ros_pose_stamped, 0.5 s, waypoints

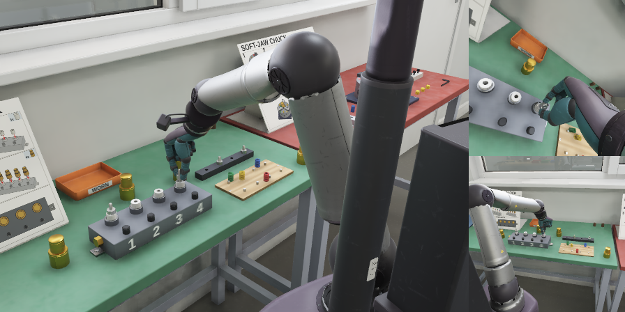R 546 117 87, -7 -1 -100, 98 17 -7, 5, tips 16 32 125, 16 60 126, 7 44 65, -10 42 57, -22 41 52. Base. Camera -397 541 644, 77 -47 -44, -51 -86 2
pose: {position: {x: 0.5457, y: 0.1174, z: 0.0866}, orientation: {x: -0.645, y: -0.764, z: 0.026, w: 0.026}}
gripper: {position: 0.0049}
thumb: {thumb_x: 0.0162, thumb_y: 0.0323, thumb_z: 0.1246}
index: {index_x: 0.0160, index_y: 0.0602, index_z: 0.1257}
middle: {middle_x: 0.0067, middle_y: 0.0442, middle_z: 0.0649}
ring: {ring_x: -0.0099, ring_y: 0.0421, ring_z: 0.0574}
little: {little_x: -0.0218, little_y: 0.0411, little_z: 0.0522}
base: {forward: 0.0000, left: 0.0000, turn_left: 0.000}

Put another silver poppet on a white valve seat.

pose: {position: {x: 0.5450, y: 0.1173, z: 0.0787}, orientation: {x: -0.645, y: -0.764, z: 0.006, w: 0.007}}
gripper: {position: 0.0000}
thumb: {thumb_x: 0.0172, thumb_y: 0.0403, thumb_z: 0.1226}
index: {index_x: 0.0169, index_y: 0.0531, index_z: 0.1236}
middle: {middle_x: 0.0066, middle_y: 0.0441, middle_z: 0.0652}
ring: {ring_x: -0.0101, ring_y: 0.0416, ring_z: 0.0580}
little: {little_x: -0.0215, little_y: 0.0411, little_z: 0.0521}
base: {forward: 0.0000, left: -0.0001, turn_left: 0.000}
